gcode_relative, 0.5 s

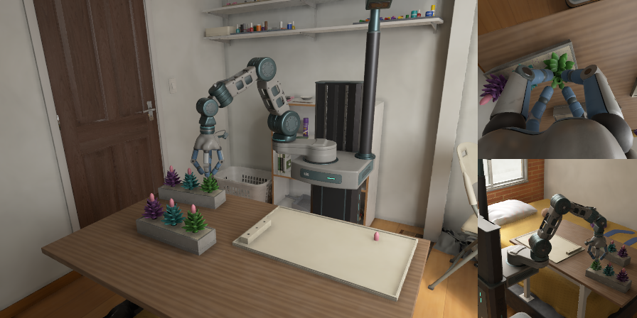R 454 -327 147, 4 -4 -100, 84 55 1, 31, tips 0 -24 158, 23 0 157, 0 27 158, -25 0 157. Base. Camera 1450 539 601, -78 -55 -30, -57 82 -4

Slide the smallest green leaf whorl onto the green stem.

G91 G1 X0.2 Y0.0 Z-10.2 A0.0 B0.0 C0.0 S16.6
M100 (thumb) 0.0 -1.2 0.5
M100 (index) 2.8 0.0 -0.1
M100 (middle) 0.0 1.7 0.6
